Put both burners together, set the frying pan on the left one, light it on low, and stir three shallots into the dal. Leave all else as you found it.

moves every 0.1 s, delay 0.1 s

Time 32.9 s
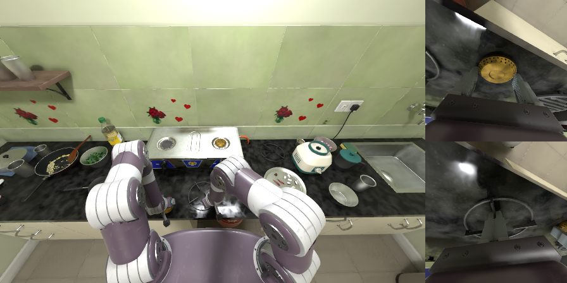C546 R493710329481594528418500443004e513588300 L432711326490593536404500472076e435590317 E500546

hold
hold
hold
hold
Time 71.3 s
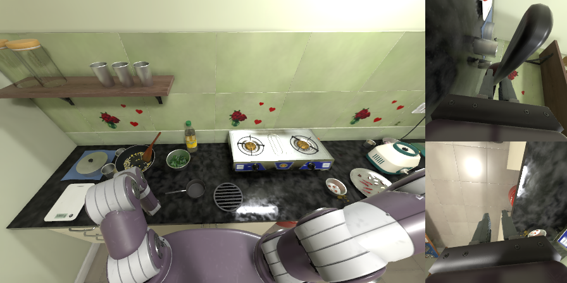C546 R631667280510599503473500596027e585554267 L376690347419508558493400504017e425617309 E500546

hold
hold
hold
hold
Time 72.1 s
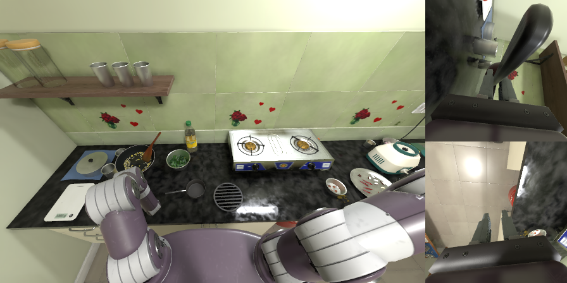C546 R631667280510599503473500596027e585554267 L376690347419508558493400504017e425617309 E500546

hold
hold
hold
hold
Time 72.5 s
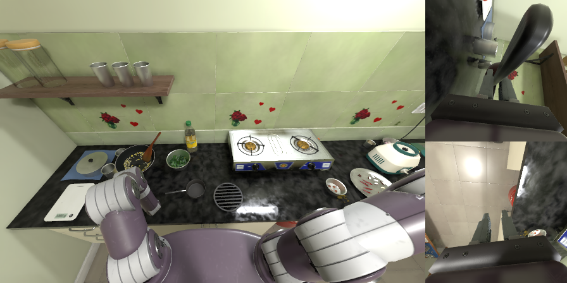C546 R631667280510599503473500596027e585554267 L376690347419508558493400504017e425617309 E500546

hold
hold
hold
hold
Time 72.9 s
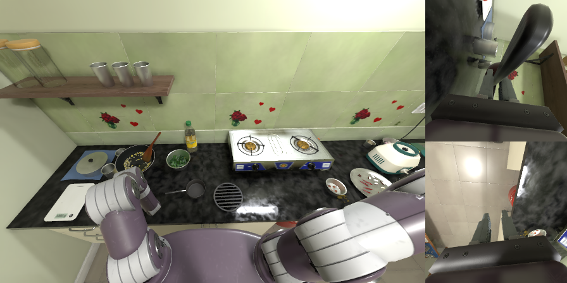C546 R631667280510599503473500596027e585554267 L376690347419508558493400504017e425617309 E500546

hold
hold
hold
hold
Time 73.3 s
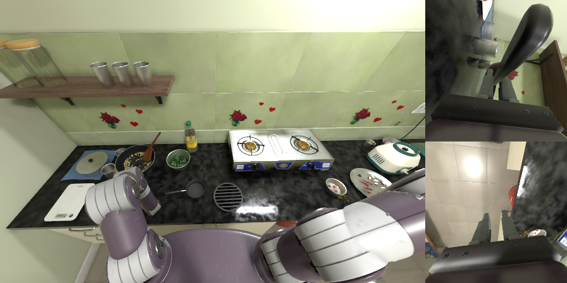C546 R631667280510599503473500596027e585554267 L376690347419508558493400504017e425617309 E500546

hold
hold
hold
hold
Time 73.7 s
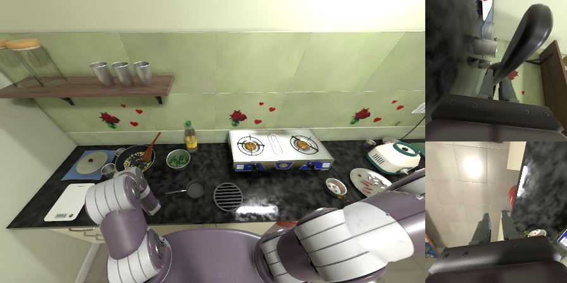C546 R631667280510599503473500596027e585554267 L376690347419508558493400504017e425617309 E500546

hold
hold
hold
hold
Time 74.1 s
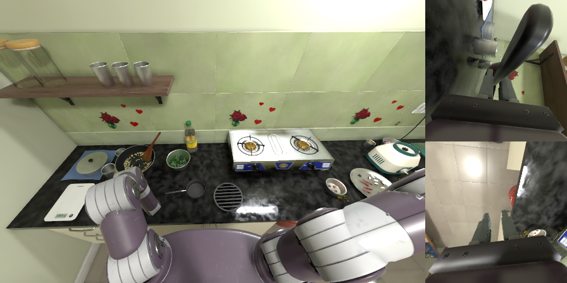C546 R631667280510599503473500596027e585554267 L376690347419508558493400504017e425617309 E500546

hold
hold
hold
hold
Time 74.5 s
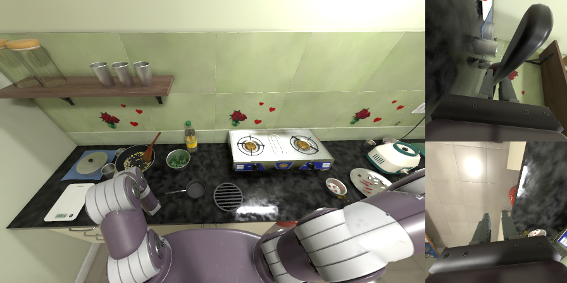C546 R631667280510599503473500596027e585554267 L376690347419508558493400504017e425617309 E500546

hold
hold
hold
hold
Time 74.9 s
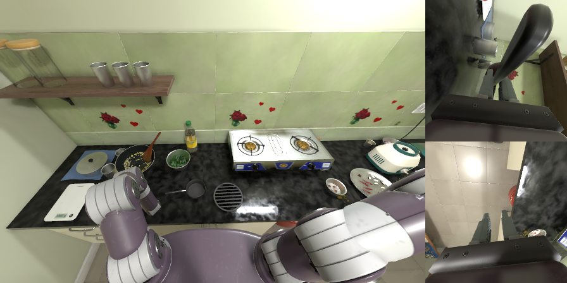C546 R631667280510599503473500596027e585554267 L376690347419508558493400504017e425617309 E500546

hold
hold
hold
hold
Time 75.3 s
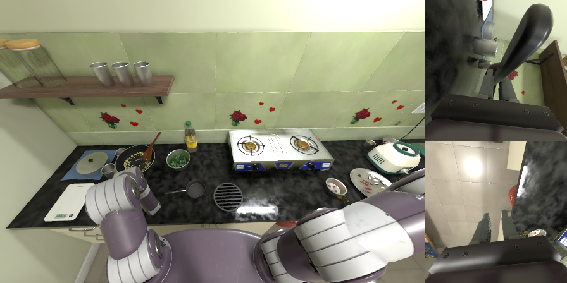C546 R631667280510599503473500596027e585554267 L376690347419508558493400504017e425617309 E500546

L499497499
L498492498502502500500
L498486497502504500500
L497481496502506500500
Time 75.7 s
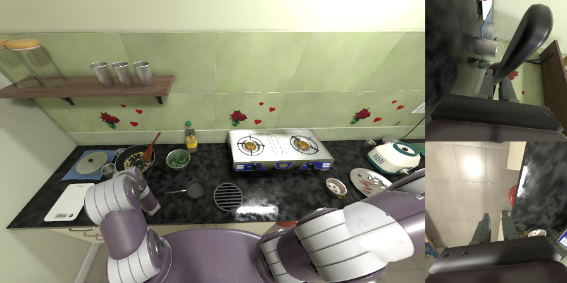C546 R631667280510599503473500596027e585554267 L375689346421510560492400506017e423614307 E500546

L495478496502506500500
L494476496502507500500
L495475495502507500500
L495475495502507500500
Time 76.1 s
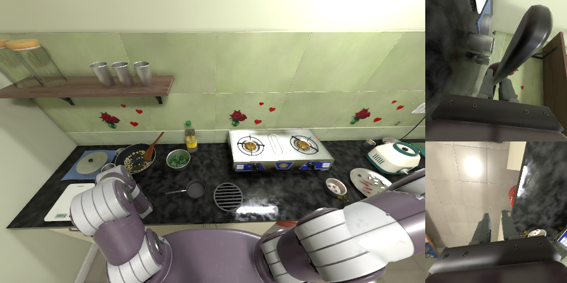C546 R631667280510599503473500596027e585554267 L374681345428512569492401509017e417604302 E500546

L496476496502507500500
L498478497502508500500
L500481498502508500500
L502484500503508500500
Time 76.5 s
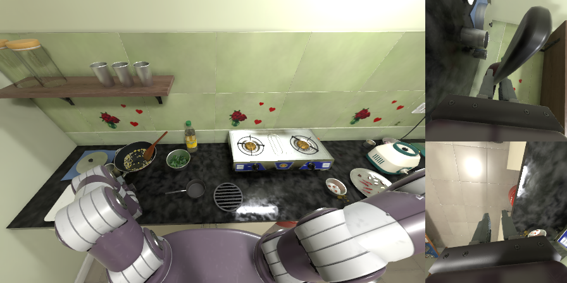C546 R631667280510599503473500596027e585554267 L373672344438515577492401512017e413595294 E500546

L503486502503508500500
L505488503503509500500
L505489502503509500500
L505488502504508499500
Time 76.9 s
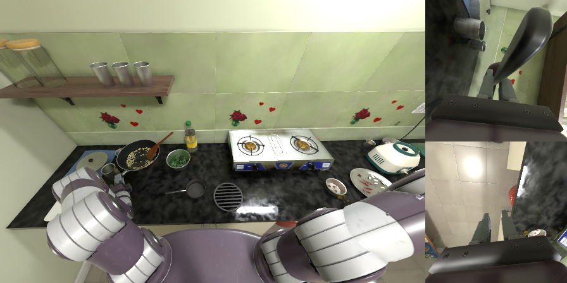C546 R631667280510599503473500596027e585554267 L375668345450515585494401514017e410591290 E500546

L506488502504508499500
L507488502503509500500
L508489502503509500500
L510490504503508499500
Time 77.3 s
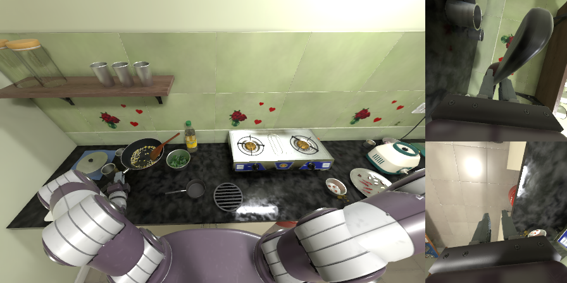C546 R631667280510599503473500596027e585554267 L377664346463515592497401515017e408587286 E500546

L515491506503508499500
L520492508503509499500
L524493510503510499500
L528494513503510499500
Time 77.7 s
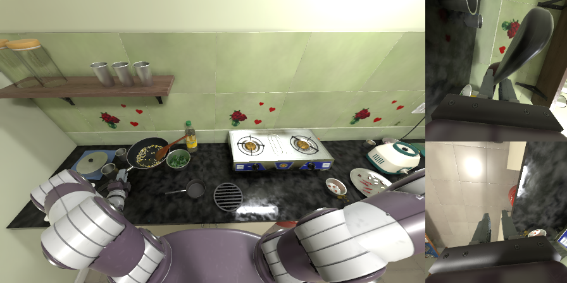C546 R631667280510599503473500596027e585554267 L384661349476514596498401514017e409585286 E500546

L531494514503510499500
L534495515503510498500
L535496515502511498500
L535496514502510499500
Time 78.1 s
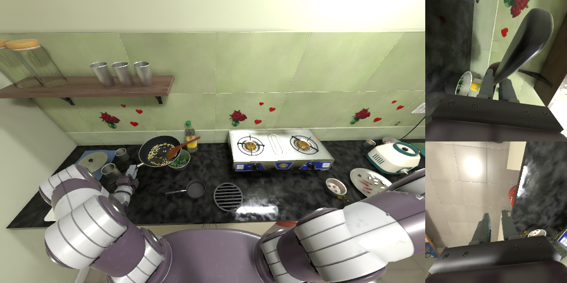C546 R631667280510599503473500596027e585554267 L397660356490514599501401514017e413584291 E500546

L534495514502511499500
L534495514502511498500
L535495515502511498500
L535495515503510498500
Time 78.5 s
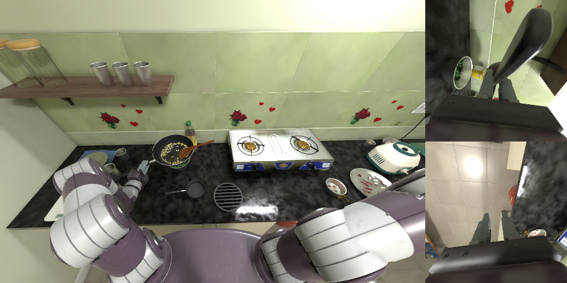C546 R631667280510599503473500596027e585554267 L412659362506515599504401515017e418583295 E500546

L536495515502511498500
L540496515502511498500
L544497517502510498500
L548497517502508497500
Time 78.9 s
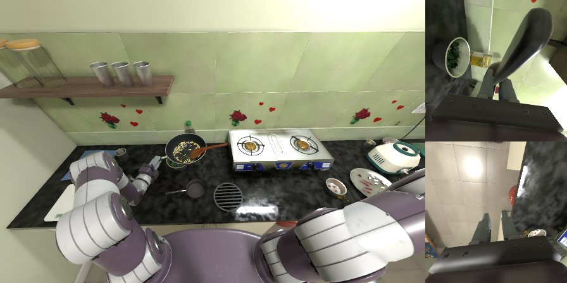C546 R631667280510599503473500596027e585554267 L428658370520515597506401514017e426583301 E500546

L549497516501508497500
L549498515501507498500
L548498515502505498500
L547499515502504497500
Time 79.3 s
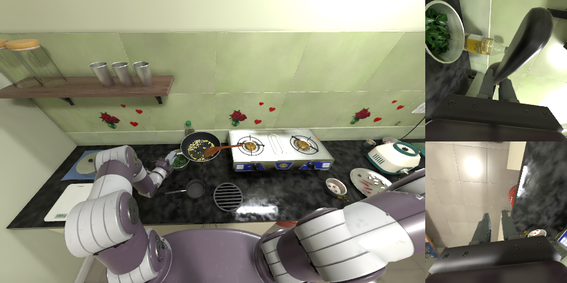C546 R631667280510599503473500596027e585554267 L448659378528515595508401513017e439584307 E500546

L547499514501504497500
L547499514501504497500
L547498514
L547498514502504497500
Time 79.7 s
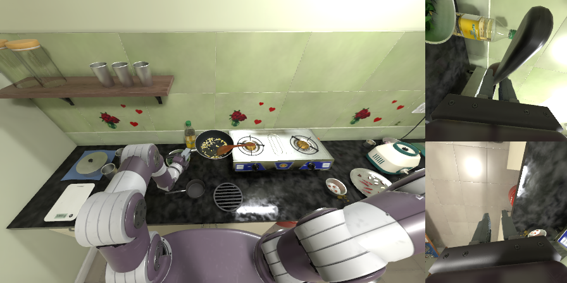C546 R631667280510599503473500596027e585554267 L468659385530515594508401513017e452585310 E500546

L547498514
L547498515501503497500
L547498515501503497500
L547498515501504497500
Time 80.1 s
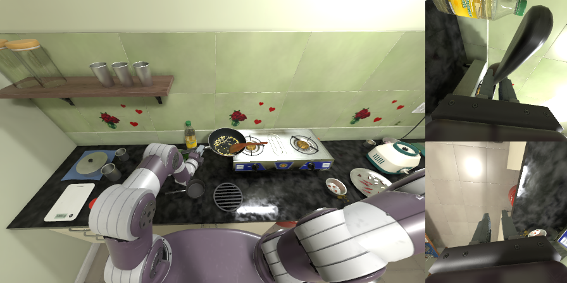C546 R631667280510599503473500596027e584554267 L488660392532515593508401513017e465588312 E500546

L546498514502504497500
L546498515
L545498514502503497500
L541497513501503496500
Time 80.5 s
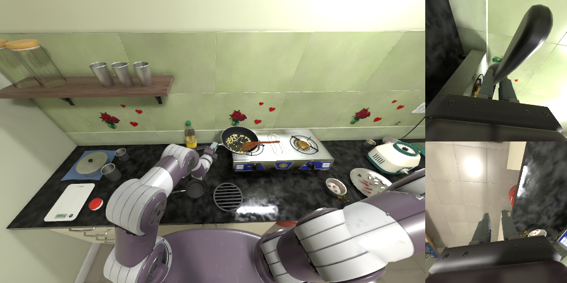C546 R631667280510599503473500596027e584554267 L507661399535515593509401512017e476592313 E500546

L535497511501503496500
L527497508
L519496505
L509496502
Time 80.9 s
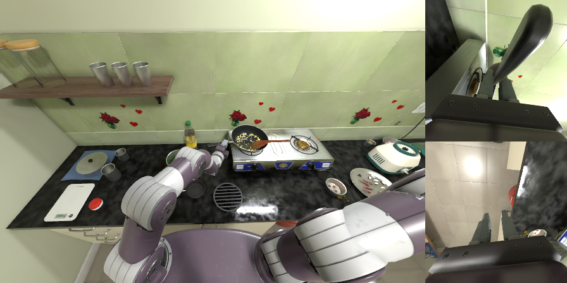C546 R631667280510599503473500596027e584554267 L521661403537515592509401513017e482596314 E500546

hold
L499497499
L499496500501500496500
hold
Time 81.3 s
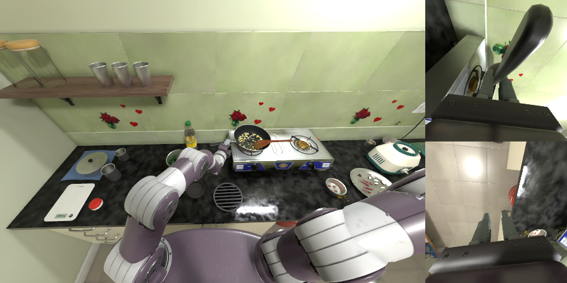C546 R631667280510599503473500596027e584554267 L523661404538515591509401513017e482596314 E500546

L499497499501500496500
hold
hold
hold
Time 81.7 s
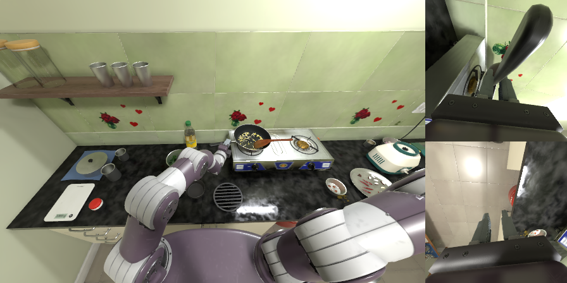C546 R631667280510599503473500596027e584554267 L523661404538515591507401513017e482597314 E500546

L498497499501500496500
hold
hold
hold
